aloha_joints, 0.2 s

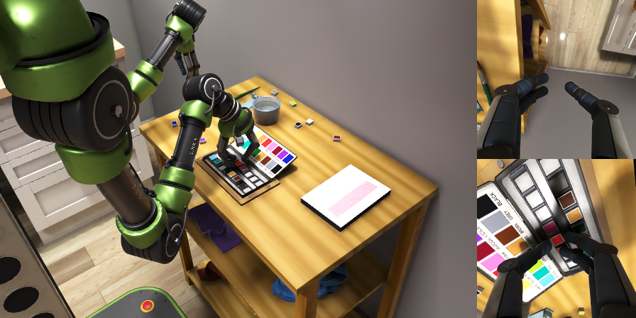R joints -32 6 119 -33 -98 -135, 468 -44 26, 0 1 -100, -91 42 0, 14, tips 0 -16 144, 12 20 147, -12 11 143. L joints 10 26 96 -42 -109 -119, 582 382 62, 0 0 -100, 0 100 0, 25, tips 0 22 145, 12 -20 146, -12 -20 146. Torso joints 563. Base. Camera -32 -770 771, 43 63 -65, 79 -61 -6
[0.177, 0.458, 1.677, -0.733, -1.894, -2.075, 0.20, 0.000, 0.022, 0.145, 0.012, -0.020, 0.146, -0.012, -0.020, 0.146, -0.566, 0.108, 2.069, -0.573, -1.719, -2.363, 0.11, 0.000, -0.016, 0.144, 0.012, 0.020, 0.147, -0.012, 0.011, 0.143, 0.563, 0.000, 0.000, 0.000]

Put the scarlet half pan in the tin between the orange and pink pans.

[0.177, 0.459, 1.677, -0.733, -1.895, -2.075, 0.20, 0.000, 0.022, 0.145, 0.012, -0.020, 0.146, -0.012, -0.020, 0.146, -0.566, 0.124, 2.074, -0.581, -1.741, -2.376, 0.23, 0.000, -0.025, 0.146, 0.012, 0.021, 0.147, -0.012, 0.024, 0.148, 0.562, 0.000, 0.000, 0.000]
